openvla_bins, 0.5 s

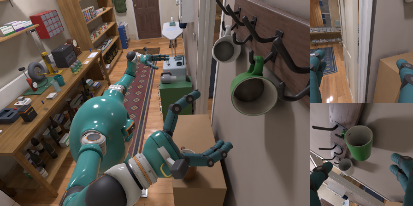R 109 39 361, 82 -52 26, 50 86 12, 107, tips 0 -62 145, 12 61 147, -12 61 147. L 44 -256 1111, 87 27 -41, -48 59 -65, 126, tips 0 75 145, 12 -74 147, -12 -74 147. Camera 1784, -11 -79 -60

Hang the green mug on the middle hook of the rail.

126 129 128 128 128 128 217 128 128 128 128 128 128 128 128 128 128 128 128 128 128 128 255 128 128 128 128 128 128 128 128 128
